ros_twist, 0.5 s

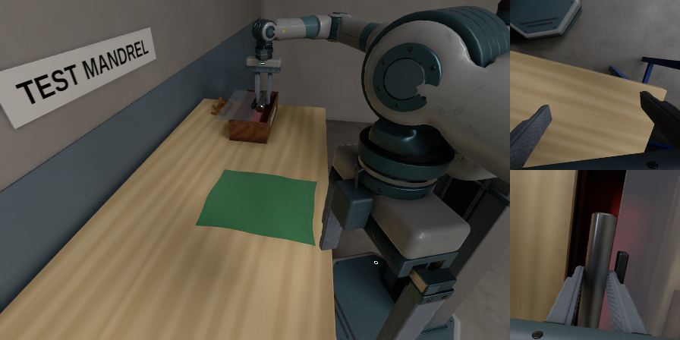R 403 -577 104, 0 0 -100, 92 -38 0, 32. L 497 314 210, 0 0 -100, 0 100 0, 128. Base. Camera 654 478 519, -17 -80 -58, -98 20 0

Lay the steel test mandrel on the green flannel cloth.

right_twist: {linear: {x: 0.069, y: -0.028, z: -0.002}, angular: {x: 0.00, y: 0.00, z: 0.00}}
right_gripper: {position: 0.000}
left_twist: {linear: {x: 0.000, y: 0.000, z: 0.000}, angular: {x: 0.00, y: 0.00, z: 0.00}}
left_gripper: {position: 0.128}
cmd_vel: {linear: {x: 0.000, y: 0.000}, angular: {z: 0.000}}
